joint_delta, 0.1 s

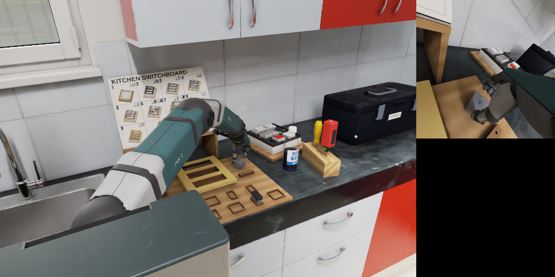R joints 47 71 51 18 18, 611 -556 63, 19 7 -98, 48 -88 3, 54, tips 15 12 124, 21 81 125, 4 82 126. Torso joints 698. Base. Camera -319 -27 652, 84 -35 -42, -41 -91 -6

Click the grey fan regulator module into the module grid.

R499515499483496499t500500500i500500500m500501500
